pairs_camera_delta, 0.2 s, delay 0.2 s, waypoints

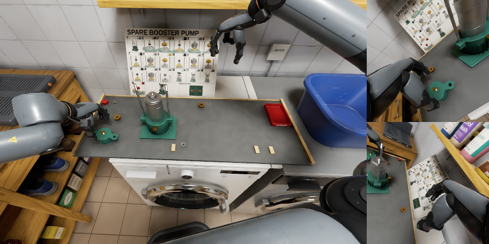R 139 -223 521, 1 62 78, -74 -53 43, 67, tips 16 5 124, 27 88 125, 6 89 125, -13 41 67. L -305 15 567, -2 63 78, -7 78 -63, 73, tips 17 -2 123, 28 -91 125, 6 -91 124, -13 -40 66. Base. Head -12 52. Camera 546, 0 -62 -78

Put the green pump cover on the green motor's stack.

R: position x=+0 y=+0 z=+0 rotation rx=+0.2 ry=+0.5 rz=+0.3 grip=+1 thumb thumb_x=+0 thumb_y=-1 thumb_z=+0 index index_x=+0 index_y=+0 index_z=+0 middle middle_x=+0 middle_y=+0 middle_z=+0 ring ring_x=+0 ring_y=+0 ring_z=+0 | L: position x=-1 y=+3 z=+4 rotation rx=+0.2 ry=-0.2 rz=+0.0 grip=+1 thumb thumb_x=+0 thumb_y=+0 thumb_z=+0 index index_x=+0 index_y=+1 index_z=+0 ring ring_x=+0 ring_y=+0 ring_z=+0 | base forward=+0 left=+0 turn_left=+0.0 | head pan=-0.7 tilt=-0.3
